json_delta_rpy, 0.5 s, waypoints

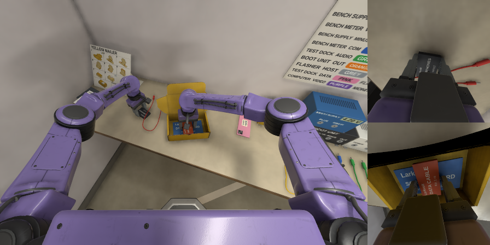R 533 -21 39, 0 0 -100, 9 -100 0, 64. L 657 261 13, 0 0 -100, 80 -60 0, 53. Base. Head 0 56. Camera 121 0 684, 56 0 -83, 0 -100 0

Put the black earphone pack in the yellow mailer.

{"right": {"position": {"x": -3.2, "y": -41.9, "z": 91.7}, "rotation": {"roll": -0.4, "pitch": 0.3, "yaw": 8.2}, "grip": 0.23}, "left": {"position": {"x": -8.9, "y": 33.3, "z": 13.0}, "rotation": {"roll": 10.4, "pitch": -7.7, "yaw": -0.7}, "grip": 0.46}, "head": {"pan": -0.1, "tilt": -0.1}}
